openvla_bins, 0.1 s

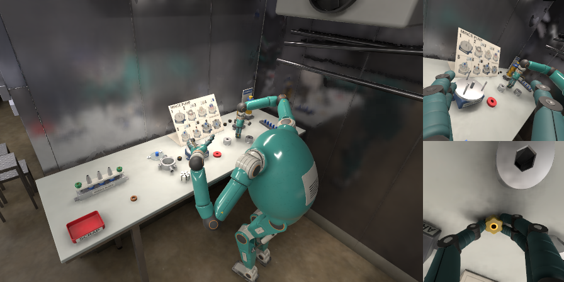R 211 -44 1853, -4 84 53, -26 51 -82, 22, tips 0 -20 145, 12 19 146, -12 19 146. L -61 -2 1356, 5 -47 88, 93 -31 -21, 126, tips 0 75 145, 12 -74 147, -12 -74 147. Base. Camera 960, 4 -85 -53

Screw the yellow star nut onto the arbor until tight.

128 124 126 128 128 128 14 128 128 128 128 128 128 128 128 128 128 128 128 128 128 128 255 128 128 128 128 128 128 128 128 128 128 128 128
